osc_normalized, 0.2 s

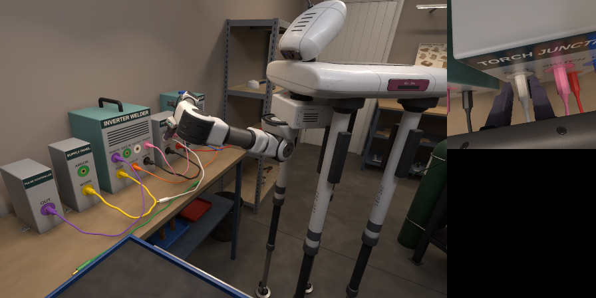R 649 -316 161, 44 -35 -82, -62 -78 0, 24. Base. Camera 610 783 558, -19 -90 -39, -98 19 3

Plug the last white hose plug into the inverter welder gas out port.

[-0.019, 0.026, 0.069, 0.000, 0.000, 0.007, 0.56, 0.000, 0.000, 0.000]
